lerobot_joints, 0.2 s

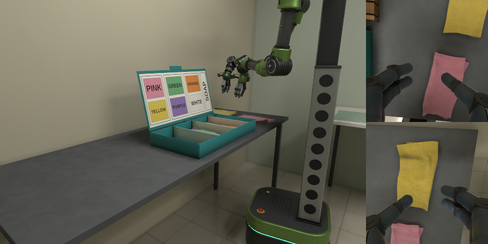R joints 18 14 82 40 -99 78, 565 -303 181, 13 -1 -99, -5 -100 1, 44, tips 0 -31 146, 12 30 146, -12 30 146. L joints -43 0 100 29 -72 116, 389 -107 180, 18 -1 -98, -18 -98 -3, 44, tips 0 31 146, 12 -30 147, -12 -30 147. Torso joints 793. Base. Camera -73 1602 399, 46 -86 -23, -88 -47 0
{"right_j1.pos": 18.3, "right_j2.pos": 14.3, "right_j3.pos": 82.5, "right_j4.pos": 40.5, "right_j5.pos": -99.2, "right_j6.pos": 77.7, "right_grip.pos": 35, "right_thumb_x.pos": 0.0, "right_thumb_y.pos": -31.1, "right_thumb_z.pos": 145.6, "right_index_x.pos": 11.5, "right_index_y.pos": 29.7, "right_index_z.pos": 146.4, "right_middle_x.pos": -11.5, "right_middle_y.pos": 29.7, "right_middle_z.pos": 146.4, "left_j1.pos": -42.5, "left_j2.pos": -0.4, "left_j3.pos": 100.4, "left_j4.pos": 28.6, "left_j5.pos": -72.2, "left_j6.pos": 116.0, "left_grip.pos": 35, "left_thumb_x.pos": 0.0, "left_thumb_y.pos": 31.1, "left_thumb_z.pos": 145.6, "left_index_x.pos": 11.5, "left_index_y.pos": -30.3, "left_index_z.pos": 146.9, "left_middle_x.pos": -11.5, "left_middle_y.pos": -30.0, "left_middle_z.pos": 146.8, "t1.pos": 792.5, "forward.pos": 0.0, "left.pos": 0.0, "turn_left.pos": 0.0}

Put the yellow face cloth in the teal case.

{"right_j1.pos": 19.4, "right_j2.pos": 19.2, "right_j3.pos": 75.3, "right_j4.pos": 41.0, "right_j5.pos": -96.9, "right_j6.pos": 78.3, "right_grip.pos": 35, "right_thumb_x.pos": 0.0, "right_thumb_y.pos": -31.5, "right_thumb_z.pos": 145.0, "right_index_x.pos": 11.5, "right_index_y.pos": 29.6, "right_index_z.pos": 146.5, "right_middle_x.pos": -11.5, "right_middle_y.pos": 29.5, "right_middle_z.pos": 146.5, "left_j1.pos": -45.8, "left_j2.pos": 7.9, "left_j3.pos": 90.4, "left_j4.pos": 28.0, "left_j5.pos": -69.5, "left_j6.pos": 118.6, "left_grip.pos": 35, "left_thumb_x.pos": 0.0, "left_thumb_y.pos": 30.7, "left_thumb_z.pos": 145.6, "left_index_x.pos": 11.5, "left_index_y.pos": -30.4, "left_index_z.pos": 146.9, "left_middle_x.pos": -11.5, "left_middle_y.pos": -30.1, "left_middle_z.pos": 146.7, "t1.pos": 792.6, "forward.pos": 0.0, "left.pos": 0.0, "turn_left.pos": 0.0}
